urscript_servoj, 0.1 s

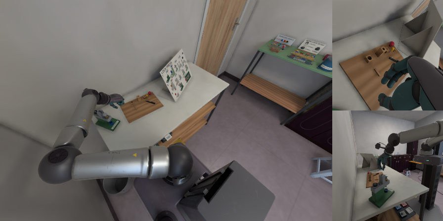R joints -55 75 -77 85 41 54 60, 612 19 161, 2 -2 -100, 30 -95 2, 18, tips 15 30 124, 23 63 125, 6 63 125, -10 40 66, -22 39 59. Torso joints 728. Base. Camera -1 108 805, 46 -39 -80, -65 -76 0
servoj([-0.9659, 1.3024, -1.3392, 1.4909, 0.7103, 0.9484, 1.0486])
rq_move(208)
set_thumb([0.015, 0.030, 0.124])
set_index([0.023, 0.063, 0.125])
set_middle([0.006, 0.063, 0.125])
set_ring([-0.010, 0.040, 0.066])
set_little([-0.022, 0.039, 0.059])
set_torso([0.728])
set_base([0.000, 0.000, 0.0000])

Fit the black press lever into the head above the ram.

servoj([-0.8589, 1.2591, -1.2685, 1.5876, 0.7455, 0.7593, 0.8656])
rq_move(195)
set_thumb([0.015, 0.028, 0.124])
set_index([0.024, 0.066, 0.125])
set_middle([0.006, 0.066, 0.125])
set_little([-0.021, 0.039, 0.060])
